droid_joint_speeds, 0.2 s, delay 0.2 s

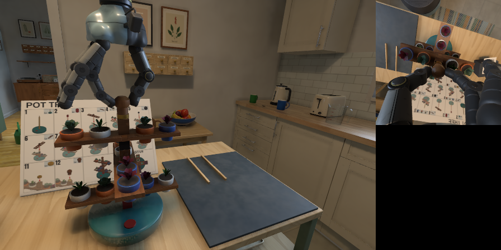R joints -9 31 17 89 -9 62 -60, 707 252 327, -2 0 -100, 4 100 0, 27, tips 0 -27 176, 30 108 169, 0 23 177, -30 108 169. Torso joints 614. Camera 285 390 399, 75 -59 -29, -60 -80 5

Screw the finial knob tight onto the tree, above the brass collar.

[-0.24, -0.03, -0.35, 0.00, 0.21, -0.01, 1.54, 0.92, 0.000, 0.000, 0.000, 0.000, -0.010, 0.002, 0.000, 0.000, 0.000, 0.000, -0.023, 0.010, 0.000]
